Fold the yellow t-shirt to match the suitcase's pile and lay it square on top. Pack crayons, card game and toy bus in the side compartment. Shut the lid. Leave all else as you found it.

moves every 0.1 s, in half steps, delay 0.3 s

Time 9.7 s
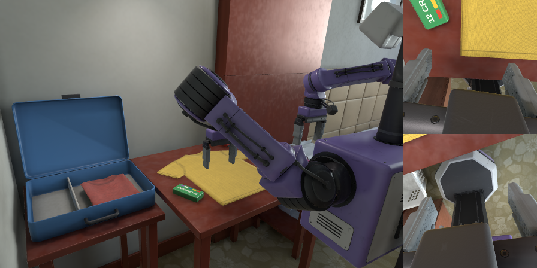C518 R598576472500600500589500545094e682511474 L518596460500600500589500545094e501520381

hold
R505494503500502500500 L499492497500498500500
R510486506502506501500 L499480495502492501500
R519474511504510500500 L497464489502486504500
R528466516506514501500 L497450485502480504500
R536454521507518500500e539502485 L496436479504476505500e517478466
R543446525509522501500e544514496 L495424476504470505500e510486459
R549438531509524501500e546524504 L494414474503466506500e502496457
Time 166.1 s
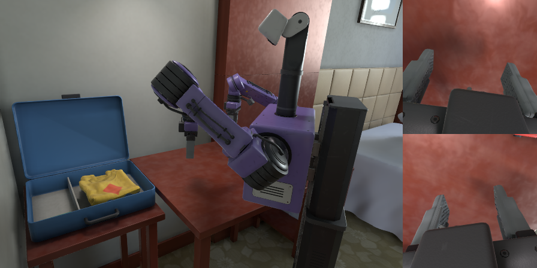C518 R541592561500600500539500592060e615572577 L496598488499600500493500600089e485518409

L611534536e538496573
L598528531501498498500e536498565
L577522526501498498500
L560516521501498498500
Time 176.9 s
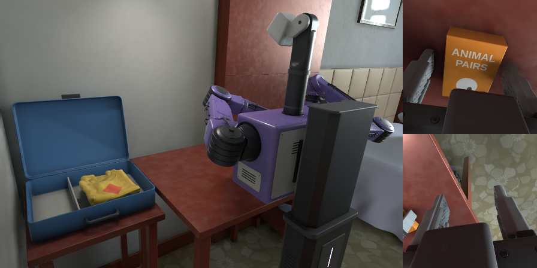C518 R639589568500600500593500537060e693575517 L595628515505600494578500563083e516545498

hold
L500500500500500500494
hold
L500500500500500500494
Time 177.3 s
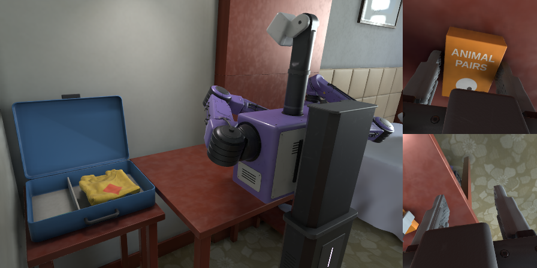C518 R639589568500600500593500537060e693575517 L595628515505600494578500563071e516545498

hold
L500500500500500500494
hold
hold
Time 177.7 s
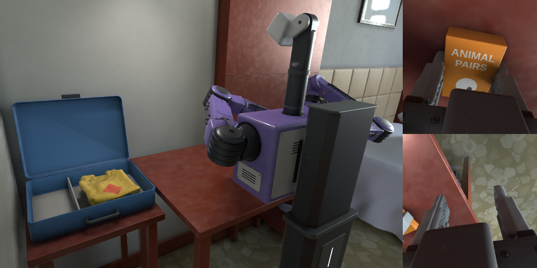C518 R639589568500600500593500537060e693575517 L595628515505600494578500563060e516545498

hold
L498486499
L496472500
L493458500
L490450501e484476491
L486444504500498500500e480476491
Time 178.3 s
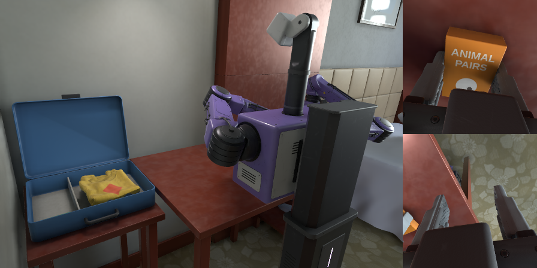C518 R639589568500600500593500537060e693575517 L595626515505600494578500563059e516544497

L481442505e477476489
L470444508500496500500e469474486
L457448510500496500500e461474484
L440456512500492500500e444478481
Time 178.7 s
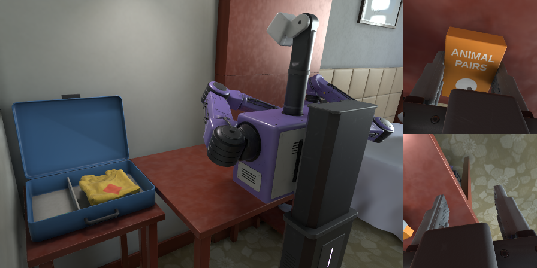C518 R639589568500600500593500537060e693575517 L593618516505600494577500563059e513540496

L425464514500490500500e434480478
L408472519500488500500e424484472
L397474521499488502500e417488468
L386476522499486502500e412490460
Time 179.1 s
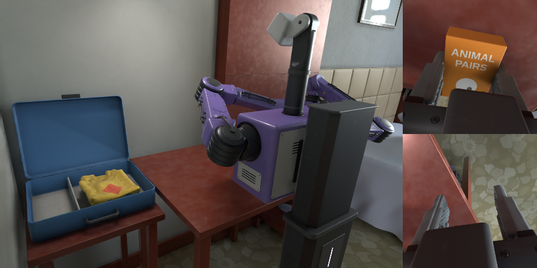C518 R639589568500600500593500537060e693575517 L585610518505600495575499566059e505536493

R500498500 L378476524499484502500e409492454
L369476526499484502500e407494449
L365474526500482500500e409496442
L362476519499482502500e413496435
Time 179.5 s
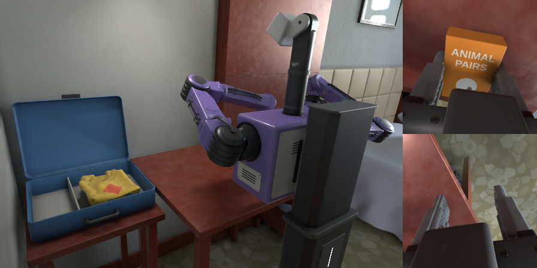C518 R639589568500600500593500537060e693575517 L568606521506600495570499572059e491535487

L361478512499480502500e416500430
L361484496499478502500e416502421
L360488481499476502500e418502411
L360492470499474502500e420506403
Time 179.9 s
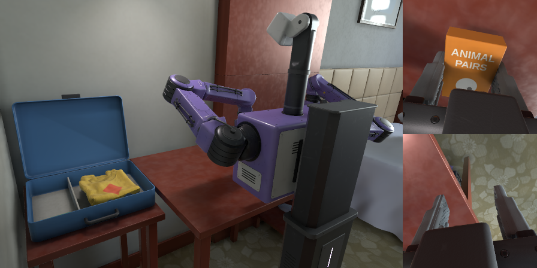C518 R639589568500600500593500537060e693575517 L546603524506600496563499578059e476534477

L360494463499474502500e426510397
L361494461499474502500e432516394
L361494461499474502500e440520391
L361496461500474500500e449524389
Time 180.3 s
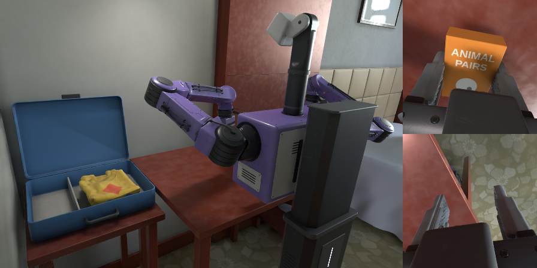C518 R639589568500600500593500537060e693575517 L524601521507600497551499586059e463535462

L360496458497474501500e457526392
L360496458499472502500e464528394
L360496458499472502500e473530399
L360496458499472502500e479534405
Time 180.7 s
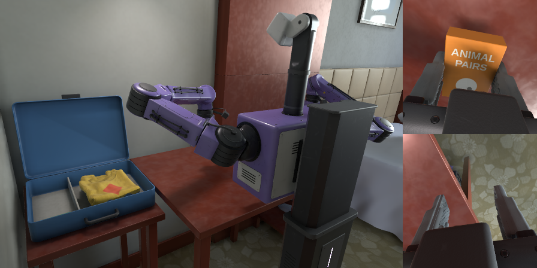C518 R639589568500600500593500537060e693575517 L502600515507600498539499592059e454539445

L361496456499474502500
L364498451497472501500
L365500445499470502500
L368502440499468502500
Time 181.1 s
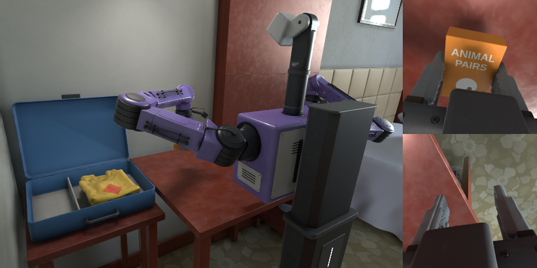C518 R639589568500600500593500537060e693575517 L480599508507600499524499597059e450544429

L369504435499468502500
L372504433499466502500
L372506430498466499500
L372506430498466499500
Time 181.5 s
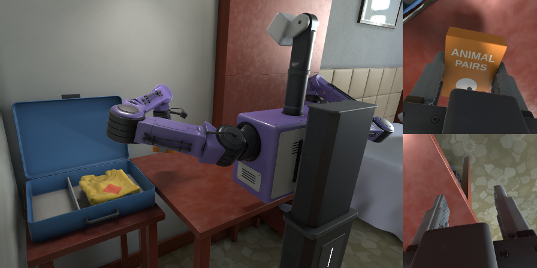C518 R639589568500600500593500537060e693575517 L460600499507600500508499600059e450550415

L372504430499466502500
L372506430499466502500
L371504432499466502500
L371506432499466502500
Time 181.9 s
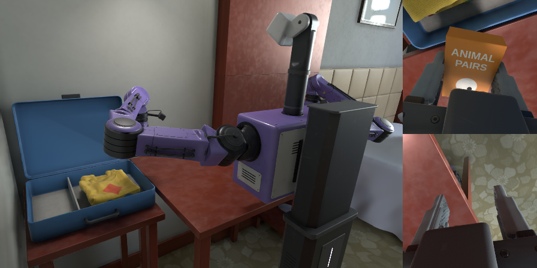C518 R639589568500600500593500537060e693575517 L440600488508600501490500599059e451556406

L371504432499466502500
L372506430499468502500
L373508428499470502500
L376510430499472502500
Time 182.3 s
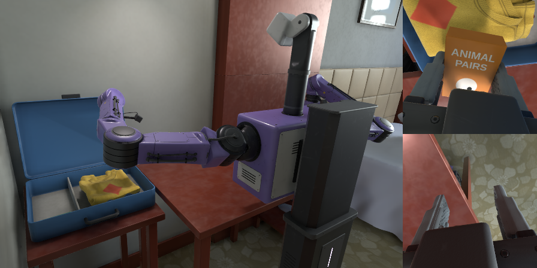C518 R639589568500600500593500537060e693575517 L420601477508600503471500596059e452559402

L380512432499476502500e490498522
L386514434499478502500
L393516438499482502500
L401516443499484502500
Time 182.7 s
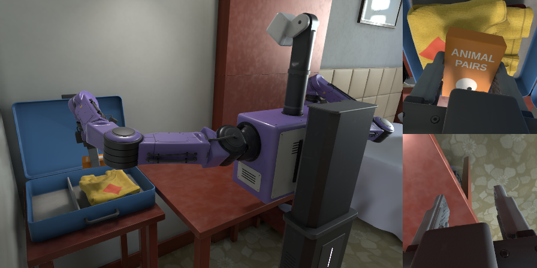C518 R639589568500600500593500537060e693575517 L400603466507600504457500590059e452559403

L411516451498486503500
L424522456498488503500
L435526465498490503500
L451534474
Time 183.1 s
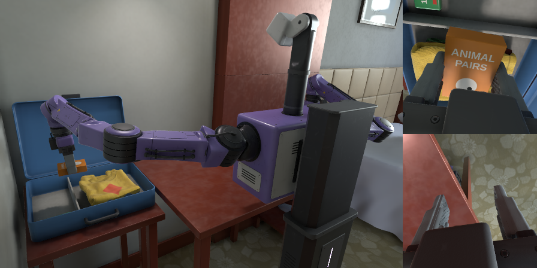C518 R639589568500600500593500537060e693575517 L384606457508600504449500586059e450557409

L463540481499494502500
L476544486
L484546491
L490542494
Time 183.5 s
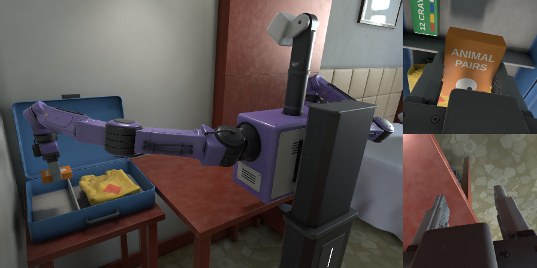C518 R639589568500600500593500537060e693575517 L375611452507600504445501583059e449557416

L495536497
L497524498
hold
hold
